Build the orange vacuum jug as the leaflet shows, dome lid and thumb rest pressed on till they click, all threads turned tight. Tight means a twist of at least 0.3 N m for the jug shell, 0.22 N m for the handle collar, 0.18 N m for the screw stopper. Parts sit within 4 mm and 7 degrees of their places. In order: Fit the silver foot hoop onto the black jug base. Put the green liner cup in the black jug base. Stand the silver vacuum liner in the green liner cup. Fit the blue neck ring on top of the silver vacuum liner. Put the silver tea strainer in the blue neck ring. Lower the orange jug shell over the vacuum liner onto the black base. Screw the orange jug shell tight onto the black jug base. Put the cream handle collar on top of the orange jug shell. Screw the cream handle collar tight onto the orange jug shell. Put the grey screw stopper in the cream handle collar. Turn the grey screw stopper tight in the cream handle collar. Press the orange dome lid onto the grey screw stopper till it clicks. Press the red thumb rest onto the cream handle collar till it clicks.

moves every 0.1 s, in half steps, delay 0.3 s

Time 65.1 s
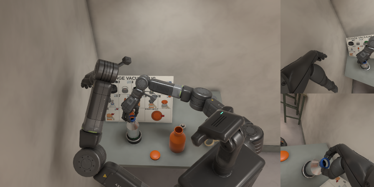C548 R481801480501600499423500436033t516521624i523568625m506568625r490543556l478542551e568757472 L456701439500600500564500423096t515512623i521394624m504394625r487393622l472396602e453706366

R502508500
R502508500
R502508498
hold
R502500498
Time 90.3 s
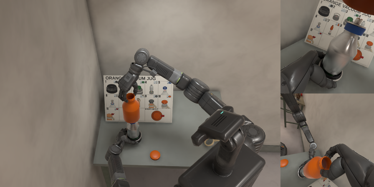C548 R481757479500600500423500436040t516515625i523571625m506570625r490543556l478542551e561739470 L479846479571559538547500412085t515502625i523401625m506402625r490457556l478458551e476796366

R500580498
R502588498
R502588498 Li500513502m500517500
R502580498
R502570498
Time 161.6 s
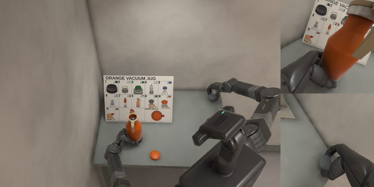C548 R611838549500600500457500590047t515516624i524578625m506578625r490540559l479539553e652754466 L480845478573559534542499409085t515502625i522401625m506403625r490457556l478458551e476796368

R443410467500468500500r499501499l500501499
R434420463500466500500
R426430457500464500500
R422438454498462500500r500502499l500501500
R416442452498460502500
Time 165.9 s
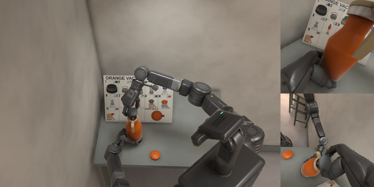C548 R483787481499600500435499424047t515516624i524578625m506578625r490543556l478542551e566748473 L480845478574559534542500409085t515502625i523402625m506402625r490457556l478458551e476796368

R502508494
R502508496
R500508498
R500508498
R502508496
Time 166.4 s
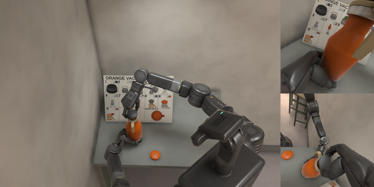C548 R482790480500600499435499424047t515516624i524578625m506578625r490543556l478542551e566750472 L480845478574559534542500409085t515502625i523402625m506402625r490457556l478458551e476796368

R502510496500500502500
R502508498
R502506498
R502504498
hold
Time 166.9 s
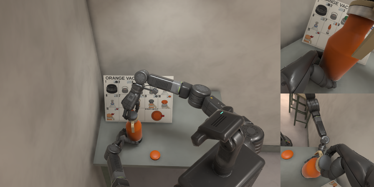C548 R482793480499600499435498424047t515516624i524578625m506578625r490543556l478542551e567752472 L480845478574559534542500409085t515502625i523402625m506402625r490457556l478458551e476796368

hold
R500498496500506500500
R500500498500538500500 Lt503469499i500514502m499517499
R502502498500574500500
R504502498500592500500
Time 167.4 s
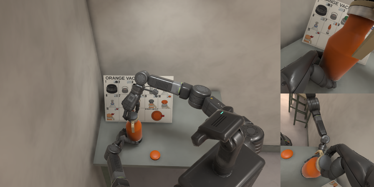C548 R482794480499600499435498424047t515516624i524578625m506578625r490543556l478542551e567753472 L480845478574559534542500409085t515502625i523402625m506402625r490457556l478458551e476796368

R504502496500594500500
R502504496500594502500 L500498498
R500504496500594502500
R500504496500596500500
R500504496500598500500
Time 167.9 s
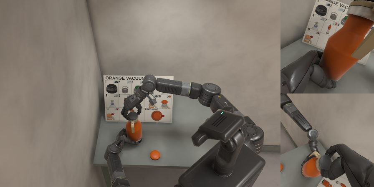C548 R482794480500600500405500468047t515516624i524578625m507578625r490543556l478542551e581755478 L480845478573559534542500409084t515502625i524402626m505402625r490457556l478458551e476796368

R498504498500596500500
R500504498500596500500
R500502498502576500500
R500502498502538500500
R500502498502512500500t504522496i499490499m499489498
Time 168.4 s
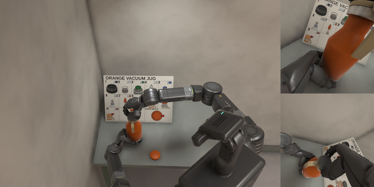C548 R482795479499600500418499557047t514516624i524578625m507578625r490543556l478542551e581754478 L480845478574558534542500409084t515502625i524402626m505402625r490457556l478458551e476796368

hold
hold
R502498498500500500500
hold
hold
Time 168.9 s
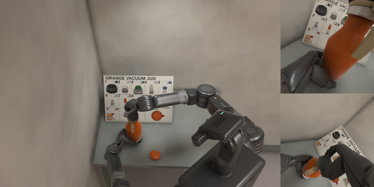C548 R482795479499600501443498582047t514516624i524578625m506578625r490543556l478542551e575755475 L480845478574558534542500409084t515502625i524402626m505402625r490457556l478458551e476796368

R500498498 Lt504469500i498512502
hold
R502498498
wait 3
R500500498500502500500t502517497i499492499m500491498
R500502498t501507500i499497500m500497500
R500504498502504500500t500499500i500501500m500501500
R500504500502498500500t500499500i500501500m500501500
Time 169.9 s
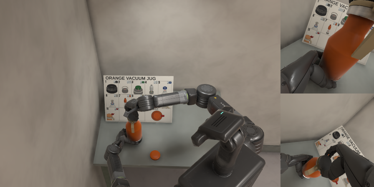C548 R482795479499600501443499582047t515516624i524578625m506578626r490543556l478542551e575755475 L480845478574559534542500409085t515502625i524402626m505402625r490457556l478458551e476796368

R502502500500464498500t500499500i500502500m500502500
R502500500500428498500t500498500i500503500m500502500
R502496500500408500500t500495500i500505500m500505500r500500501l500500501
R502494498498406502500t500494500i500505500m500506500r500497503l501498503
R502494498498410502500t500496500m500504500r500498506l500499503
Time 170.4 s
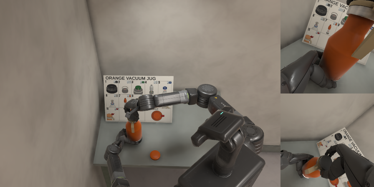C548 R482795479500600501436499577051t515514624i524579625m506580626r490543556l478542551e576755476 L480845478574558534542500409085t515502625i524402626m505402625r490457556l478458551e476796368

R500496498500412502500r500499504l501498505
R500496500500412500500r500500503 Lm501517500
R500496500500410500500r500500502l500500503
R500496498500408500500r500500502l500500502
R500496496500408502500r500500502l500500502
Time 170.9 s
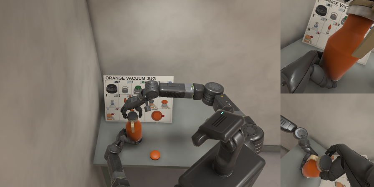C548 R482795480500600500400500506062t515508624i524585626m506585626r490541561l478540555e584755478 L480845478573559534543500409085t516502625i524402626m505403625r490457556l478458551e476796368

R500494496500432502500m501500500r500500502
R500496496500470502500r500500502
R502498498502492500500r500500502l501500501 Lt501469499
hold
hold
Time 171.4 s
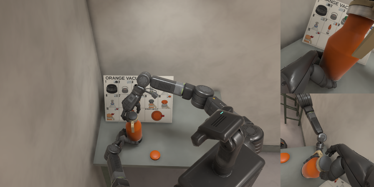C548 R482795480499600499425499434062t515508624i524585626m506585626r490541564l478539559e571755474 L480845478573559534542500409085t516502625i524402626m506403626r490457556l478458551e476796368

hold
R502498498500502500500t500501500i500499500m500499500
Rt500505500i500495500m500495500
R502498498500504500500
Rt500505500i500495500m500494500
R502498498500504500500t500504500i500495500m500494500
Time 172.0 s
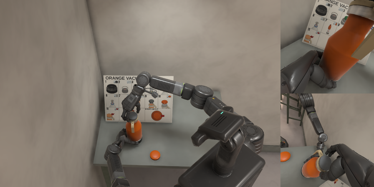C548 R482795480499600500426499433062t515508624i524585626m507585626r490541566l479539560e570754473 L480845478573559534542500409085t515502624i524402626m506402626r490457556l478458551e476796368

R500498498500510500500t500504500i500495500m500494500e508494504
R502498498502540500500t500499500i499495500m500499500
R502498500502572500500t501507500i499498500m499497499r500500499l500500499 Lt503469500
R504498498500586500500t502515498i499495499m499493498r500500497l500500497
R502498498498590500500t502523496i499492498m499490497
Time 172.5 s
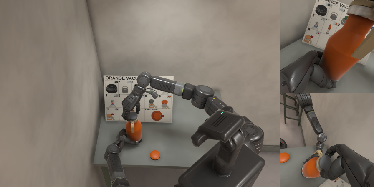C548 R482795480500600499423499437050t514513625i524578626m507578626r490541566l479539560e571754474 L480845478573559534542500409085t515502624i524402626m506402626r490457556l478458551e476796368

R500498496498590500500t502521496i499491498m500490497r500500497e524510505
R500498496500588500500t502521496i499488498m500488497r500500497l501500498
R500498498500592500500l501501498
R500496498500592500500r500500497l501501498
R498498498500592500500r500500497l500500498
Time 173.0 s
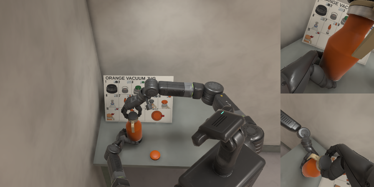C548 R482795480500600500400500504047t515515624i524578625m506578626r490541563l479539557e584755478 L480845478573559534542500409085t515502625i524402626m506403626r490457556l478458551e476796368

R498498498502590500500
R500496498502564500500r500501497l500500498
R502496498500528500500
hold
Rr499501499l500501499
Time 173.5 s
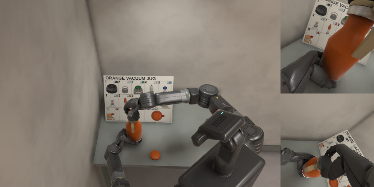C548 R482795480500600500430500571047t515515624i524577625m506577625r490541559l479540554e576756475 L480845478573559534542500409085t515502625i524402626m506403626r490457556l478458551e476796368

Rt502518497i499491499m500490498
R500496498502502500500t501508499i500496499m500496499r500500499
Rt500499500i500501500m500501500r501499500l500499501
R500498498500504500500t500499500i500501500
R502498498500502500500t500499500i500502500m500502500
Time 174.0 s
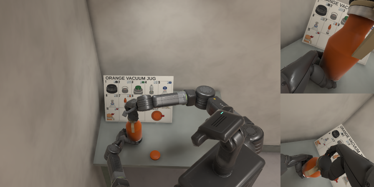C548 R482795480500600500445500584047t515515624i524577625m506577625r490542557l479541552e574757474 L480845478574559534542500409085t515502625i524402626m506403626r490457556l478458551e476796368

R502498498500470500500t500498500i500502500m500502500
R502498498500432500500t500496500i500505500m500505500r500500501e547492520
R504498498500410500500t501495500i500506500m500506500r499500504l500500503
R504496500500404500500t501497500i499505500r499499504
R502498500498404502500r499499506
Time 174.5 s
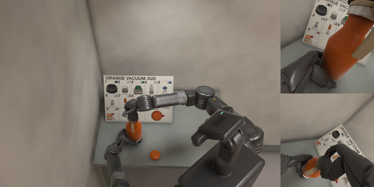C548 R482795480500600500440500580052t514512624i524579625m506580626r491541557l478540553e575757475 L480845478574558534542500409085t515502625i524401626m506403626r490457556l478458551e476796368

R500496498498406502500l500500502
R500496498500408502500r500500504
R500496498500408502500l501500502
R500498498500406500500r500500502
R500498498500406500500l500500502
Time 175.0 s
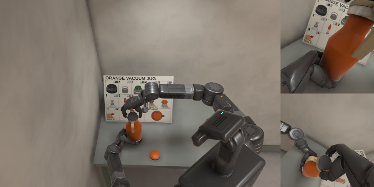C548 R482795480500600500400500509062t515508624i524585625m506585626r490540563l478540556e584755478 L480845478573559534543500409085t515502625i524402626m506403626r490457556l478458551e476796368

R500496496500428502500
R500496496500466502500l500500501
hold
Rl501499501
hold
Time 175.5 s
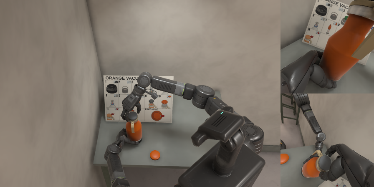C548 R482795480500600499423499436062t515508624i523585625m506585626r490540566l478540559e571755473 L480845478573559534542500409085t515502625i524402626m506403626r490457556l478458551e476796368

hold
Rt500504500i500496500m500496500
R502498498500502500500t500506500i500495500m500495500
R502498498500504500500i500495500m500495500
Rt500505500i500495500m500494499
R502498498500504500500t500504500i500495500m500494499
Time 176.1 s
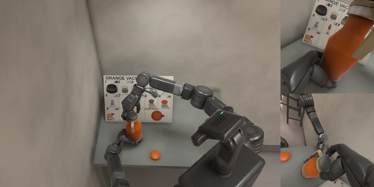C548 R482795480500600499426499433062t515508624i523585625m506585626r490540566l479539560e570755473 L480845478573559534542500409085t515502625i524402626m506403626r490457556l478458551e476796368

R502498498500510500500t500504500i500495500m500495500
R502498498502540500500i500499500m500499500
R502498498502572500500t501512499i500496500m500496499r500501498l500501498e559506523
R502498498500586500500t502520497i499493499m500492498r500500497l501500497
R502498498500588500500t502520497i499491499m500491498
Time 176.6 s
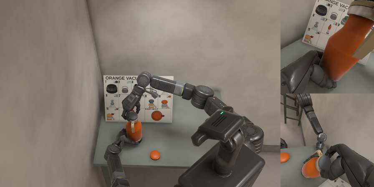C548 R482795480500600499423499437049t515513624i524578625m506578625r490540566l479539560e571755474 L480845478574558534542500409085t515502625i524402626m506403626r490457556l478458551e476796368

R500500496500592500500t502521496i499488498m499488497r500500497l501500497e524508505
R500498496500592502500r500500497
R498498498500594502500l500500498
R500498500500596500500t503521496r500500497l500500498
R500498498500594500500
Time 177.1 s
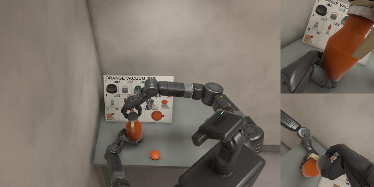C548 R482795480500600501400500505047t515516624i524578625m506578625r490540563l479539557e584756478 L480845478573559534542500409085t515502625i524401626m506403626r490457556l478458551e476796368

R500498498500590500500r500501497l500501498
R498498498500560500500
hold
R502498500500506500500r500501498l500501498
hold
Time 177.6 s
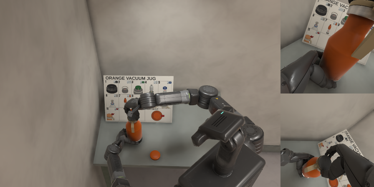C548 R482795480499600500437500577047t515516624i524578625m506577625r490540559l479540553e576758475 L480845478574559534542500409085t515502625i524402626m506403626r490457556l478458551e476796368

hold
Rt502517497i499491499m500492498r500501500
R500498498500502500500t501506500i499497500m500497500
R500498498500504500500t500499500i500501500m500501500r500500501l500500501
R502498498502498500500t500499500i500501500
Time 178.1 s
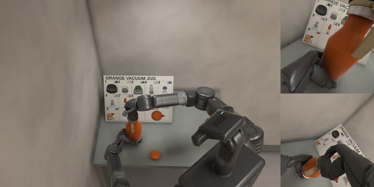C548 R482795480499600500446500584047t515516624i524578625m506577625r490541556l478541551e573758474 L480845478574559534542500409085t515502625i523401626m506403626r490457556l478458551e476796368

R502498498502464500500t500499500i500502500m500502500r500499500
R502498498500426500500t500499500i500503500m500502500
R504498498500406500500t500496500i500505500m500506500r500500501
R504498500500404500500t500494500i500505500m500506500r500498503l500500502e541492516
R502498500500406500500t500496500r500499506l501497503
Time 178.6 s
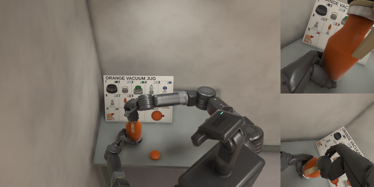C548 R482795480500600500433500574051t515513624i524579625m506579625r490541557l478541552e575758474 L480845478574558534542500409085t515502625i524401626m506403626r490457556l478458551e476796368

R500496500500406502500r500500504l501498505
R500496498498408502500r500500503l500500503
R500496498498408502500r500500502l500500503
R500496498500408502500
R500496496500406502500r500500502l500500502
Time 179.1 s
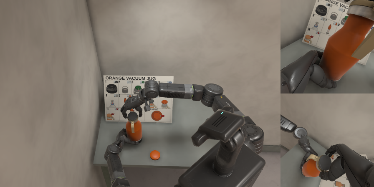C548 R482795480501600501400501506062t515508625i524585625m506585625r491540562l479539555e583757478 L480845478573559534543500409085t515502625i524401626m506403626r490457556l478458551e476796368

R500496496500434502500l500500502
R500496496500472502500r499500502
R502498498502494500500r499501502
hold
Rt500501500i500498500m500498500l501500500
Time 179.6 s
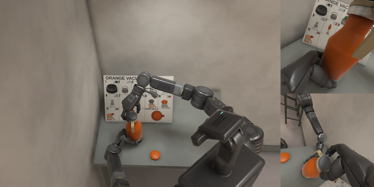C548 R482795480499600499424499435062t515508624i524585625m506585625r491540565l478539559e570756473 L480845478573559534542500409085t515502625i524402626m506403626r490457556l478458551e476796368

Rt500505500i500495500m500495500
R502498498500502500500
R502498498500504500500i500495500m500495500
R502498498500504500500t500504500i500495500m500495500
R502498498500504500500t500504500i500495500m500495500
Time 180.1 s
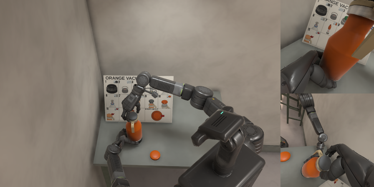C548 R482795480499600500426499433057t515510625i524582625m506582625r490540566l479539560e570755473 L480845478573559534542500409085t515502625i524401626m506403626r490457556l478458551e476796368

R502498498500506500500t500499500i500499500m501495500
R502498500500532500500t500503500i499499500m500499500r500500499
R502500500502566500500t501511499i499495500m500496499r500500498l500500498
R502498498502586500500t502520497i499491499m500493498r500500497e563502523
R502498496500588500500t503521496i499490498m500491497r500500497l501500497
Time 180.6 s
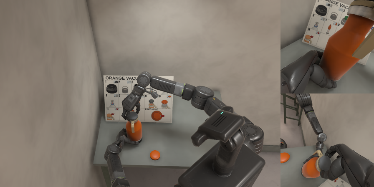C548 R482795480500600499423499436050t515512625i524577625m506577626r490540566l479539560e571756473 L480845478573559534542500409085t515502625i524401626m506403626r490457556l478458551e476796368

R500498498498588500500t503521496i499487498m500488497r500500497
R500498498498590500500r500500497l501501498
R500498496500590500500r500500497l500500498
R500498498500592500500t502521496r500500497l500500498
R500496498500594500500
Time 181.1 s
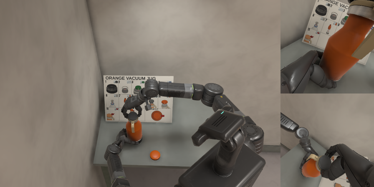C548 R482795480500600500400500501047t515515624i524577625m506577625r490540563l479539557e583756478 L480845478573559534542500409085t515502625i524401626m506403626r490457556l478458551e476796368

R500496498500594500500r500501497l500501498
R500496498502572500500e449498482
R500496498502534500500
Rr500501498l500501498
hold
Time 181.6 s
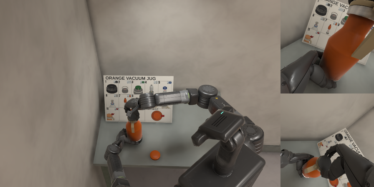C548 R482795480500600500434500575047t515515624i524576626m506576625r490540559l479540554e577757476 L480845478574559534542500409085t515502625i524402626m506403626r490457556l478458551e476796368

hold
Rt503522496m499490497r500501499
Rt503521497i499489498
Rt501510499i499495499m500495499
R500496498500502500500t500499500i500501500m501500500r500499500
R500496498500504500500m501501500
